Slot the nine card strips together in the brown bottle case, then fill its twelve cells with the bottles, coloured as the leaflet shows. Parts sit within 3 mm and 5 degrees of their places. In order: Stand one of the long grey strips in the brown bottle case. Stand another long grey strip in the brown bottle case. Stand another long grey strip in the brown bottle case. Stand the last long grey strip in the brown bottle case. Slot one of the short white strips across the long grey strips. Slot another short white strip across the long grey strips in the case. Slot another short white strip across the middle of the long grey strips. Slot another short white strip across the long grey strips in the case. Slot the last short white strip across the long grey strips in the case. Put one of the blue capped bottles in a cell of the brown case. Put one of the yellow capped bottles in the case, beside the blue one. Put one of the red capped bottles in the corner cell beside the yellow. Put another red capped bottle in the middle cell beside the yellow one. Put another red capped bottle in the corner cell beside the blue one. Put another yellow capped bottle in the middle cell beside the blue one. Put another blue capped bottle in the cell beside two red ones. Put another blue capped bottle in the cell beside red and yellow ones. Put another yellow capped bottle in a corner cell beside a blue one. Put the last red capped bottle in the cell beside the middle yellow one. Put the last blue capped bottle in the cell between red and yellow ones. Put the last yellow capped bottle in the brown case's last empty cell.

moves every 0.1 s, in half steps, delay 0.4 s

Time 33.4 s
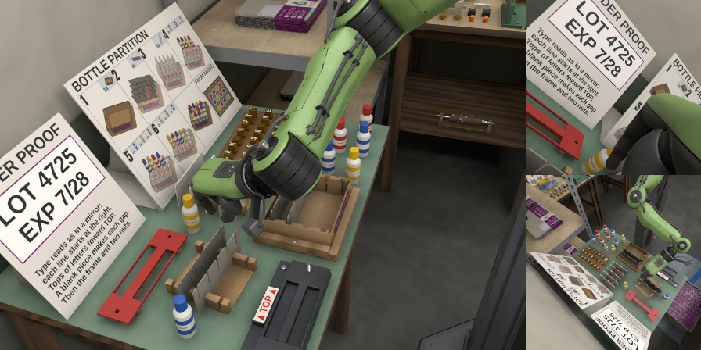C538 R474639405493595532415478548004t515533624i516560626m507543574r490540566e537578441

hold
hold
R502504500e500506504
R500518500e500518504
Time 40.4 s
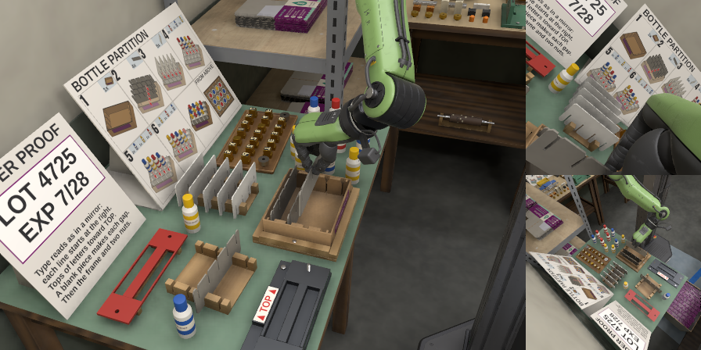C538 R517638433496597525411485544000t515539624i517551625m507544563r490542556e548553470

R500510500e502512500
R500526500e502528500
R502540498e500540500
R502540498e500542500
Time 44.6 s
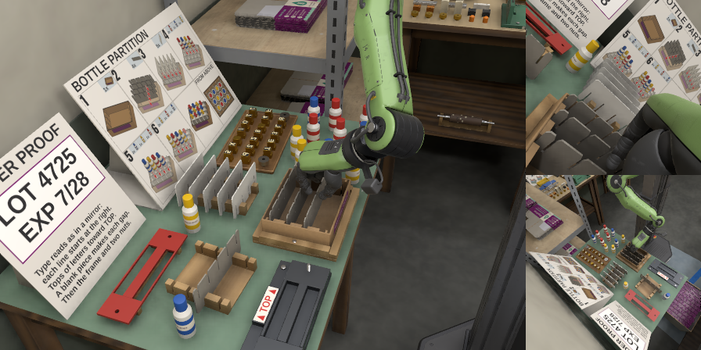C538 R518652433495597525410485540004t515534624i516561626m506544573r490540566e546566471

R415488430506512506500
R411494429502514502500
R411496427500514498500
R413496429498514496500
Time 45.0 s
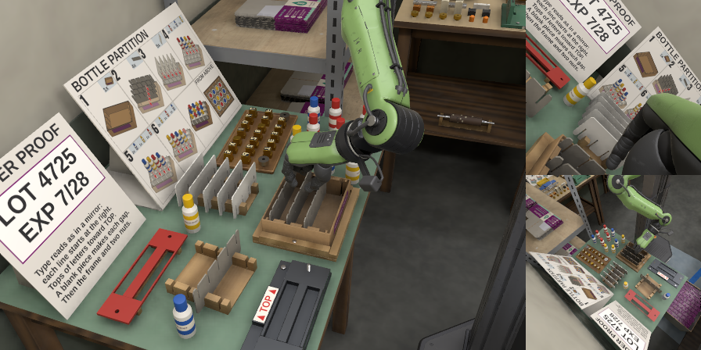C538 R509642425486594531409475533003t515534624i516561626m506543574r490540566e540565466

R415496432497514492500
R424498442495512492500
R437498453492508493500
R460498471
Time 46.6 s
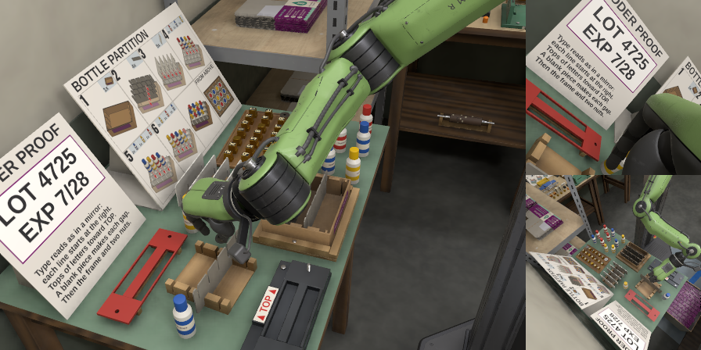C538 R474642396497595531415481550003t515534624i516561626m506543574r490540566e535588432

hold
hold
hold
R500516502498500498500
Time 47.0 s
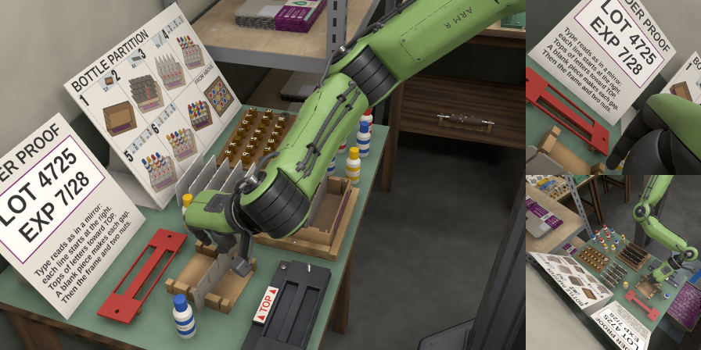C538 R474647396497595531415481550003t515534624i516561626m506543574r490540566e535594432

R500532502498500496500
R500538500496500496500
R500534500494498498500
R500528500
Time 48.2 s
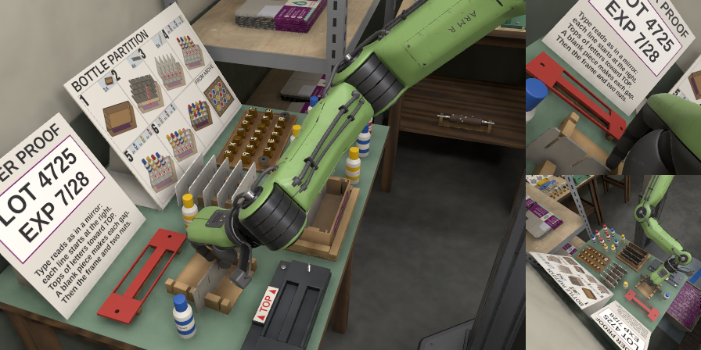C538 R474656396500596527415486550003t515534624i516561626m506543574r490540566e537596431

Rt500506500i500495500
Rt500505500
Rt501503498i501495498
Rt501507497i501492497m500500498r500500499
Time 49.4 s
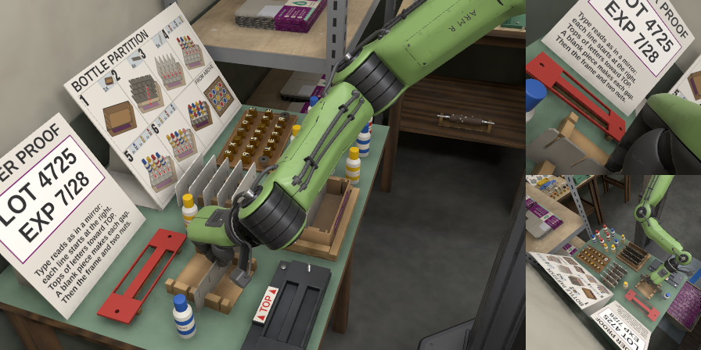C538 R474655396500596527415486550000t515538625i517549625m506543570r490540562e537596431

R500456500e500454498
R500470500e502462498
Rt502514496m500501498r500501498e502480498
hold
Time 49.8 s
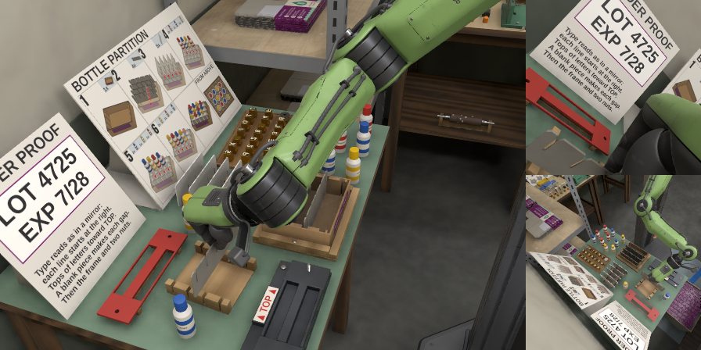C538 R474644396499596528415485550000t515538624i517549625m506543567r490540559e537587431

hold
Rt502514495i501494497m500501499r500501499
hold
R508498503
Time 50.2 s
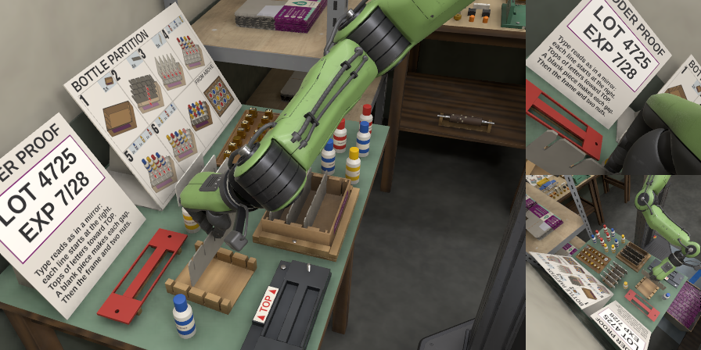C538 R474639396500596527414486550000t515538625i517549625m506544564r490542557e537579431

R527496514502500502500
R550494530504498504500
R571492543504494506500
R584492552504490506500
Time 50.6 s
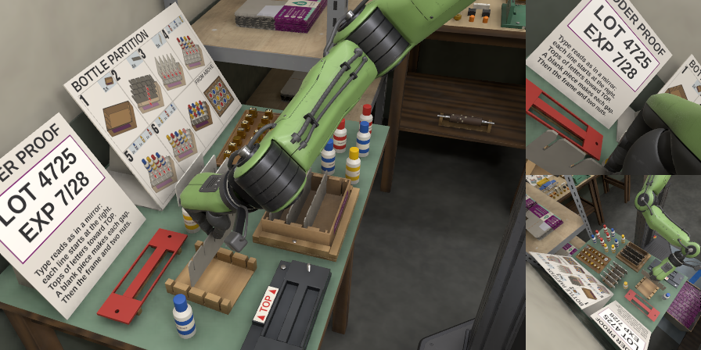C538 R474639396500596527415486550000t515538625i517549625m506545563r490543555e537580431

R592492557502490504500
R596492559502490502500
R596492559500490500500
R596492561498492498500
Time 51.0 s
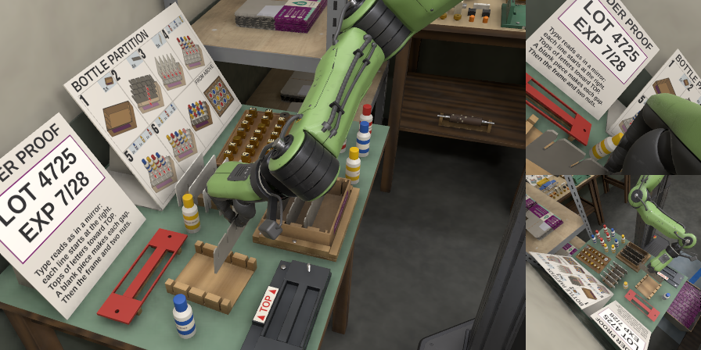C538 R485638403495595530414481547000t515538625i517549625m506545563r490543555e540578440

R594492561498498496500
R590494561498504494500
R580498554496506494500
R565508545497508492500
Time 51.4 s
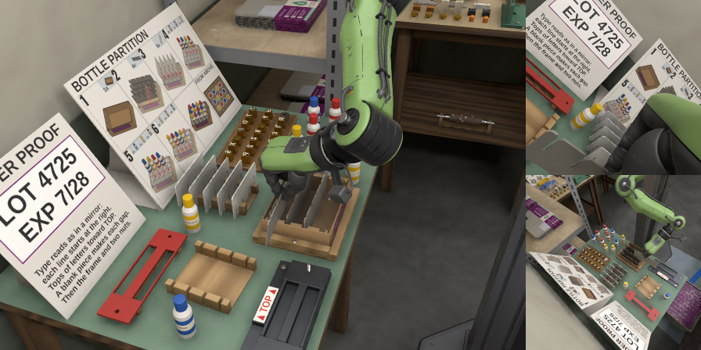C538 R504636415491595529411479540000t515538625i517549625m506545563r490543555e544569457

R544522529497506492500
R523530518497504492500
R510520507
R504508502
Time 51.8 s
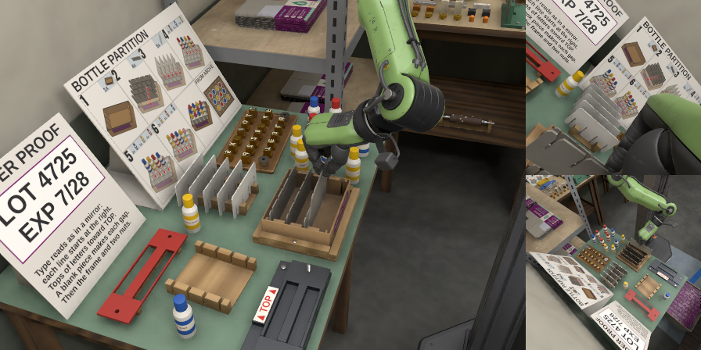C538 R521635428494596527411483542000t515538625i517549625m506545563r490543555e546559468

hold
hold
R502502500t503515495i501495498
R500514500e502514500
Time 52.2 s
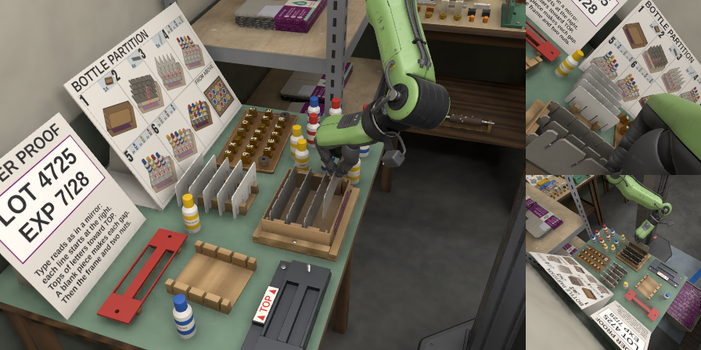C538 R525639431499597526411487544000t515538625i517549625m506545563r490543555e550559472

R500530500500500500500e502530500
R500540498e500542500
R502536498e500538500
R502522498
hold
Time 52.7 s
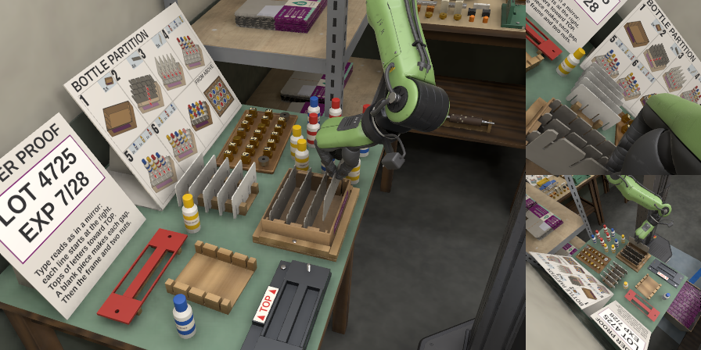C538 R525641431499597526411488544000t515538625i517549625m506545563r490543555e551560472

R500500500
hold
hold
R500502500
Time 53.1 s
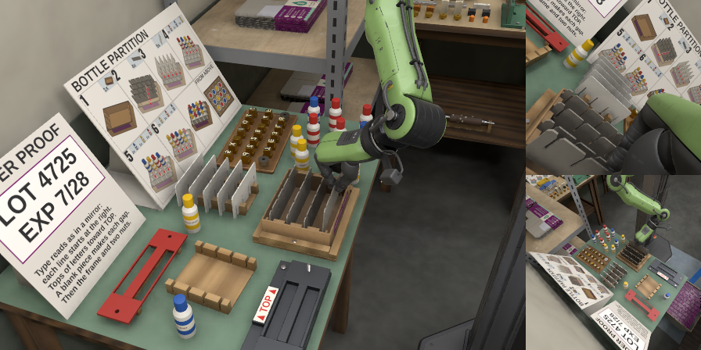C538 R526647431500597525411488544000t515538625i517549625m506545563r490543555e551567472

R500512500e500512500
R502526500e500528500
R502538500e500540500
R500536500e500538500
R500522500e500524500
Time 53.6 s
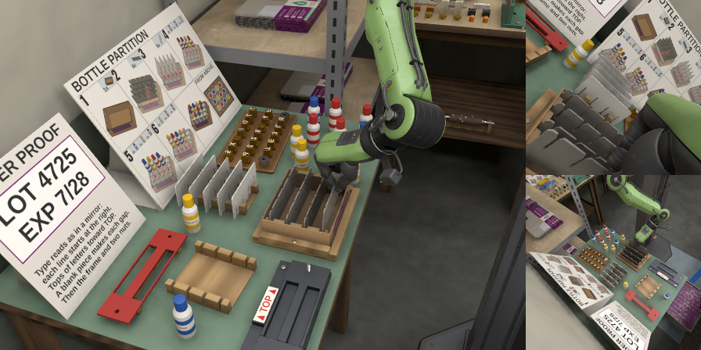C538 R525647431500597525411488544000t515538625i517549625m506545563r490543555e551567472

hold
hold
hold
Rt501507498i500497499
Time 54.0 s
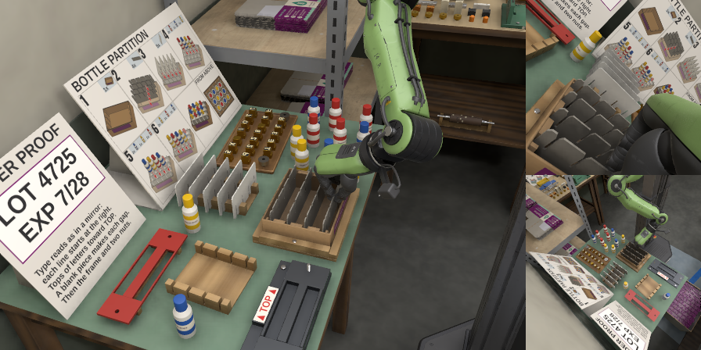C538 R525654431499597526411488544000t515538625i517550625m506545563r490543555e551573472

Rt500499500i500501500
Rt500498500i500502501
Rt500497500i500503501
Rt500497499i499505501
Rt501492500i498515502m500499503r500499503
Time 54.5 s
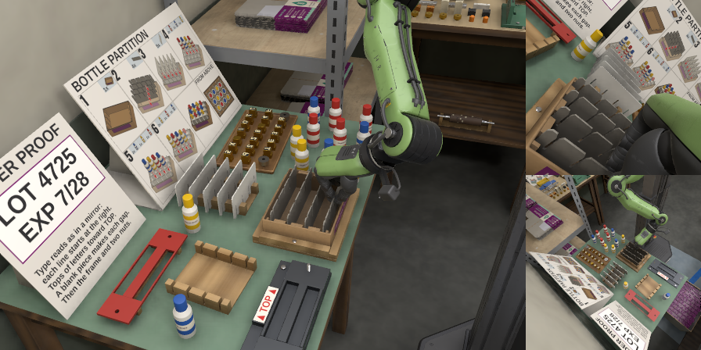C538 R525655431499597526411488544000t515538625i517550625m506545563r490543555e551574472

Rt500492500i498513501m500499506r500499505
Rt500492500i498511501r500500507
Rt500492500i500503498m500500506r500499506
R502500498t500492501i500501498m500500506r500499505
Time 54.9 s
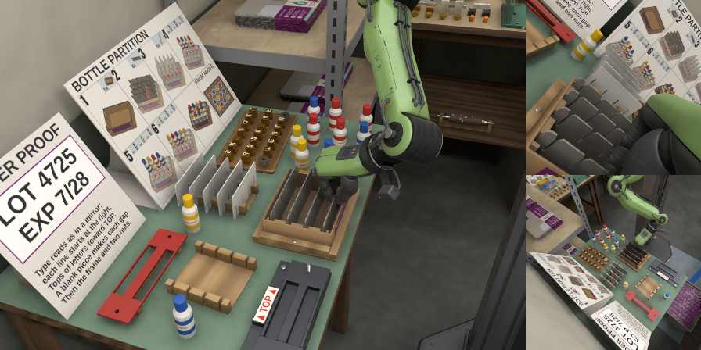C538 R525655431499597526411488544000t515535624i517552626m506545563r490543555e551574472

Rt500492501r500498504
Rt500492502
hold
Rt500492502
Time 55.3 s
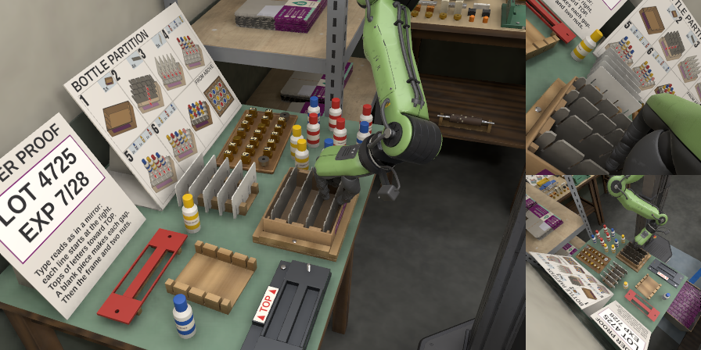C538 R525655431499597526411488544005t515532623i515560627m506544570r490541563e551574472

hold
hold
Rt500491502
hold
hold
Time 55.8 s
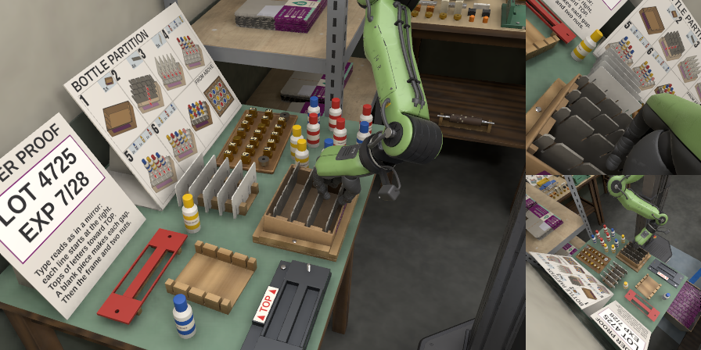C538 R525655431499597526411488544006t515530624i516560625m506544574r490540566e551574472

Ri499501500
Rt500490502
R500498500i500502500
R500488500e500486500
R500470500t500490502e502470500
R500452500t500499501e500454500
R500442500t500509499i500499500e496446500
R500442500t500511498e496446500
R498448500t500509498e498450500
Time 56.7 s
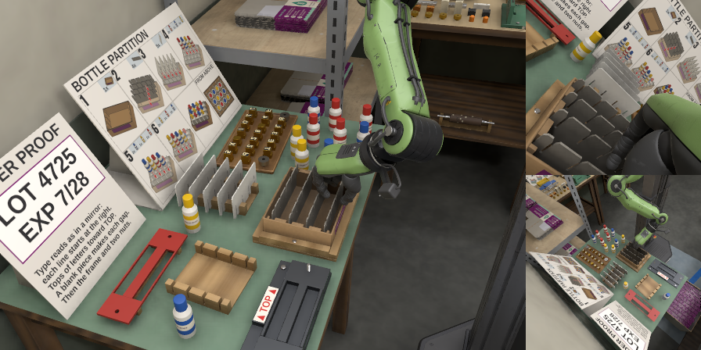C538 R525653431499597525411488544014t515523625i516561625m506544574r490540566e551573472

R498450500e498452500
R500452500t500502500e500454500
R500462500e504458500
R500478502e506474500
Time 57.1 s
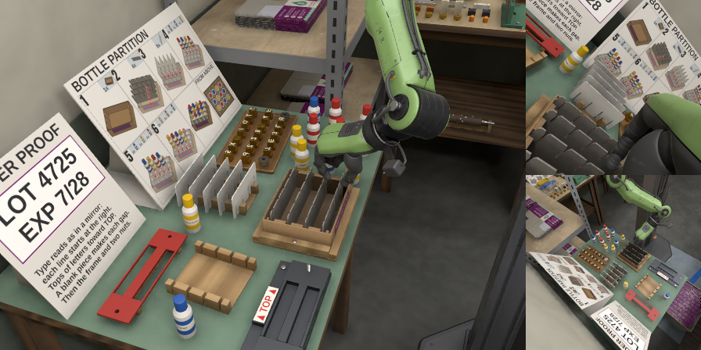C538 R526642431499597526411487544007t515530625i516560625m506544574r490540566e550563472

hold
hold
hold
B499500495
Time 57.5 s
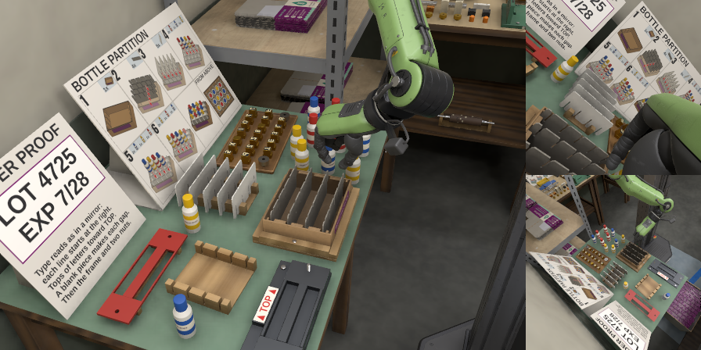C538 R526633431499597526411488544004t515533624i516560625m506544574r490540566e550554472

B496500481
B492500463
R502500504 B488501446
B486501436
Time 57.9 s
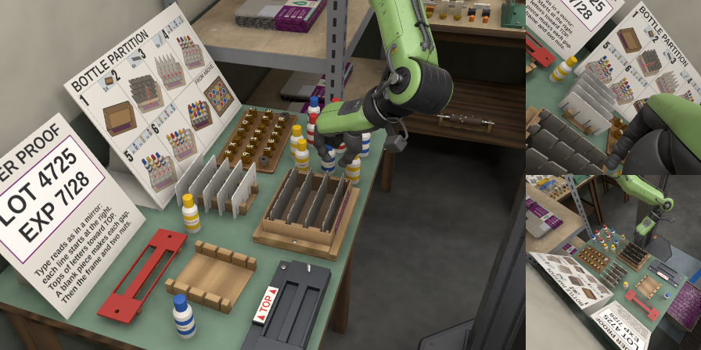C538 R525633431499597526411488544004t515533624i516560625m506544574r490540566e551552472

B485501431
B485501434
B487501442
B490500456
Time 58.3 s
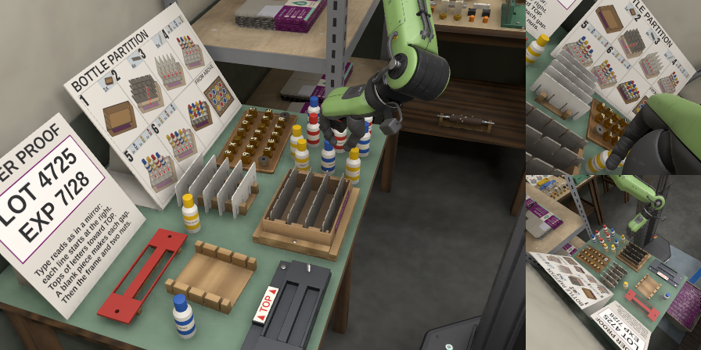C538 R530633447502597526417488554004t515533624i516560625m506544574r490540566e558552482

B494500475
hold
R496500496
hold
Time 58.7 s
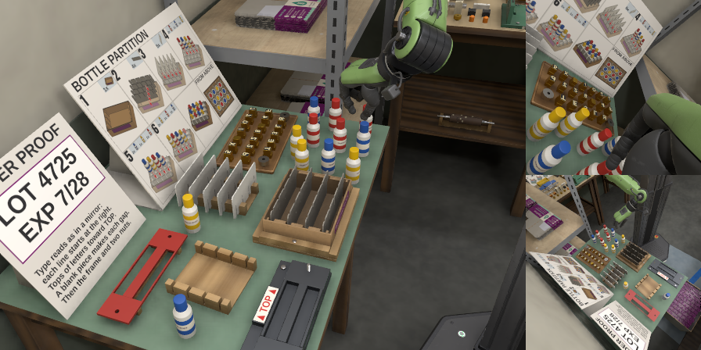C538 R542633471507597524428488568004t515533624i516560625m506544574r490540566e576552501

hold
hold
hold
hold
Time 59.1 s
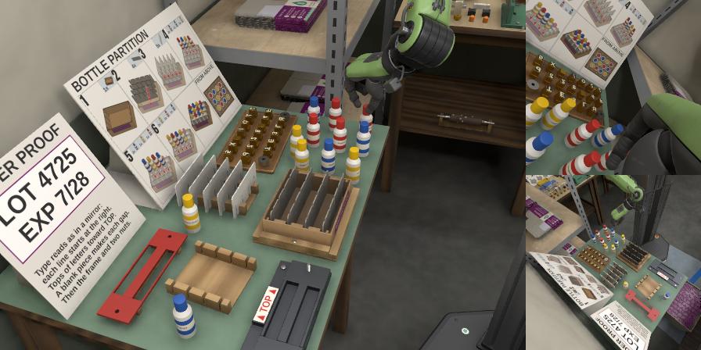C538 R544633474507597524430488570004t515533624i516560625m506544574r490540566e581552505

hold
R479500490500496500500
R455502481500492502500
R432502471498488506500
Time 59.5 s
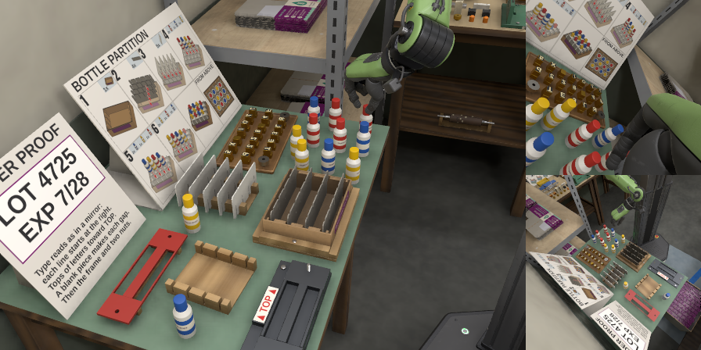C538 R544633474507597524430488570004t515533624i516560625m506544574r490540566e581552505

R418502464495488508500
R407502461493486510500
R403502461491484511500
R403500461487484511500
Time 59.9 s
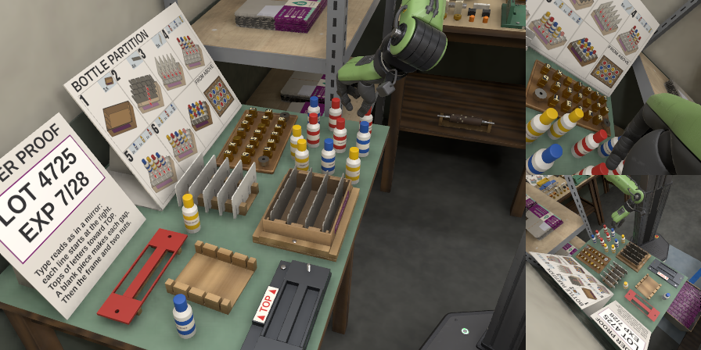C538 R538633471506597525427487567004t515533624i516560625m506544574r490540566e579554503

R405500461487484513500
R403500461485484513500
R403502461485482511500
R404502463487484511500
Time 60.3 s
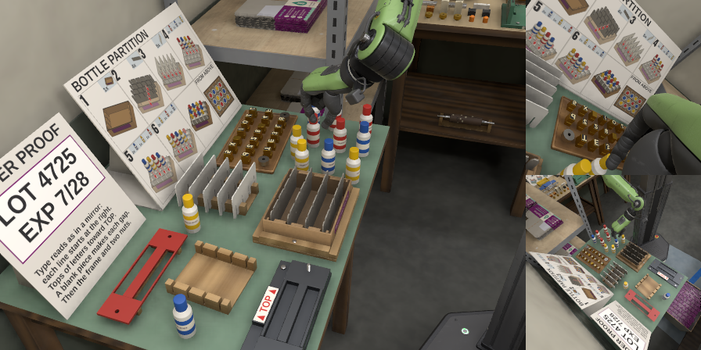C538 R519634463497598519422486560004t515533624i516560625m506544574r490540566e573558498

R410500465489484509500
R424500470491486507500
R441500478494490506500
R467498488496494504500
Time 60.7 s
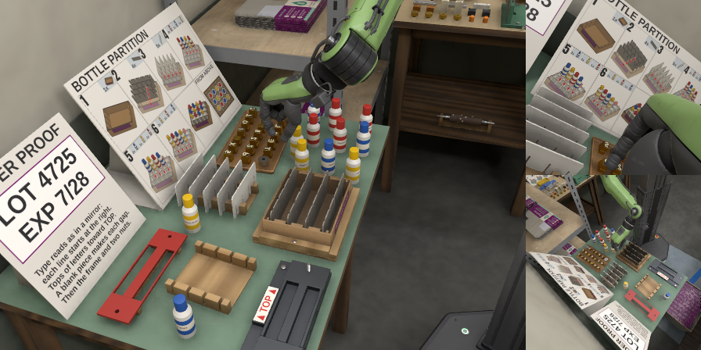C538 R499635454488599509416485552004t515533624i516560625m506544574r490540566e566560493

hold
hold
hold
R500500500
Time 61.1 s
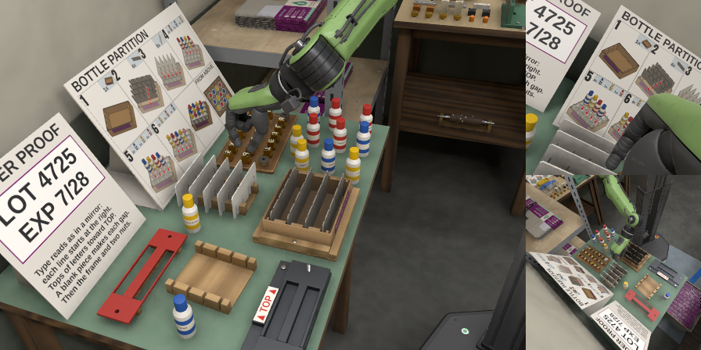C538 R484635448484599502413484546004t515533624i516560625m506544574r490540566e562565487

R500510500e500510500
R500526500e500528500
R502542500e500542498
R500548498e500550498
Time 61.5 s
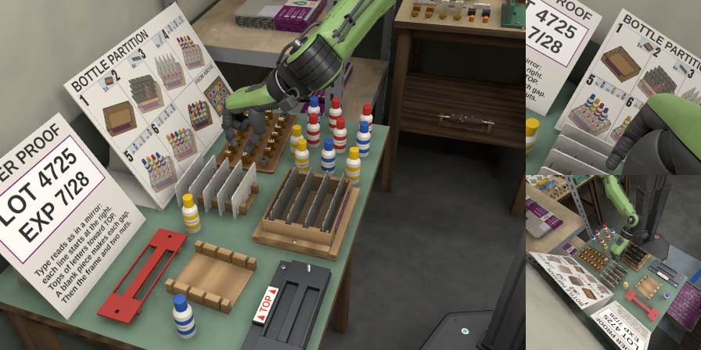C538 R484635448483599502412484546004t515533624i516560625m506544574r490540566e562565487

R500544498e500548500
R500532500e498534500
hold
hold
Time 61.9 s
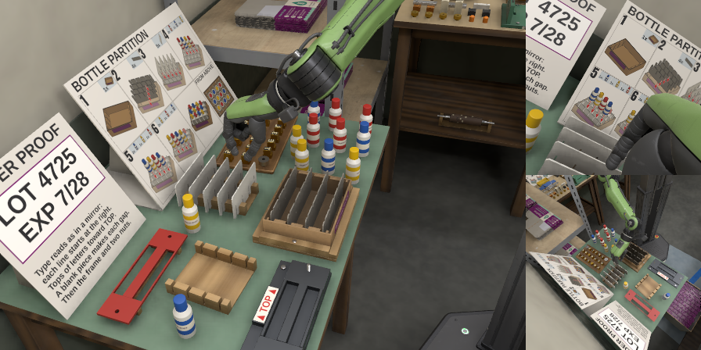C538 R484641448483599502412484546004t515533624i516560625m506544574r490540566e562569487

hold
hold
R500516498500500498500
R500532498498500496500
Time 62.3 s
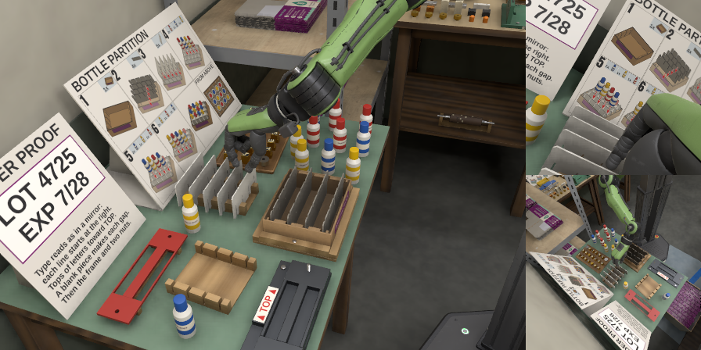C538 R484647448483599502412484546004t515533624i516560625m506544574r490540566e562576487

R500538500496500494500
R498534500496500496500
R500528500
R500520500498500498500
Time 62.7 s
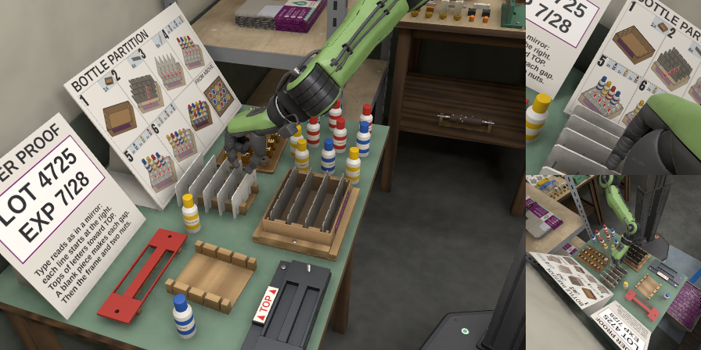C538 R484648448484599502412485546004t515533624i516560625m506544574r490540566e562577486

R500510500
hold
hold
Rt500504500i500497500
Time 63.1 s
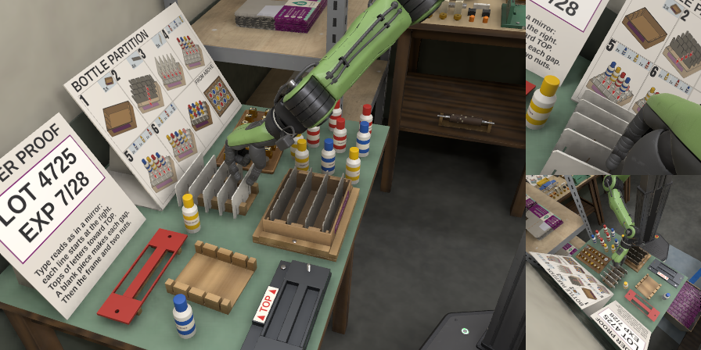C538 R484655448487599500412489546004t515533624i516560625m506544574r490540566e564581483

Ri500496500
Rt500505500
Rt500505500i501496500
Rt500504500i501496500
Rt500504500i501496500
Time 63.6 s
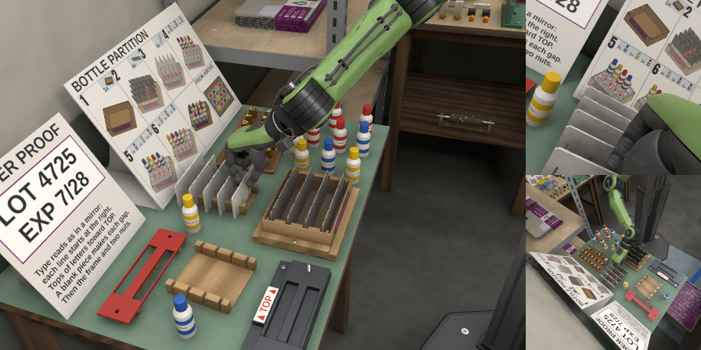C538 R484656448488599499412489546002t515535624i516559625m506544574r490540566e564582482

hold
Rt500505498i500496498
Rt501509497i501492497m500499498r500501498
Rt501512495i501489495m500500497r500500497
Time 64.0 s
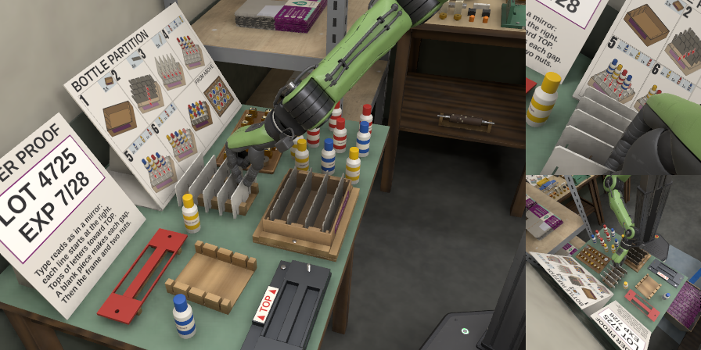C538 R484656448488599499412489546000t515540625i517555626m506544574r490540566e564582482

Rt501511496
Ri502489496m500500497r500500497
R500490500m500500497r500500497e500490502
R500474500m500500497e500474502
R500456500m500500497r500500497e500458502
